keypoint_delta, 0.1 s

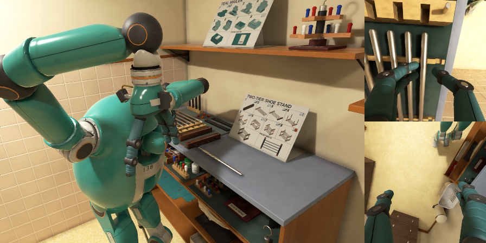R -71 233 437, 0 100 0, 49 0 87, 126, tips 0 -75 146, 12 74 147, -12 74 147. L -120 572 1531, 1 100 0, -84 0 -54, 26, tips 0 22 146, 12 -21 147, -12 -21 146. Base. Camera 1485, -1 36 93, 100 4 0

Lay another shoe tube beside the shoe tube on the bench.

R500500500 L497501504504501503496501498t500500500i500501499m500500500 B500500500
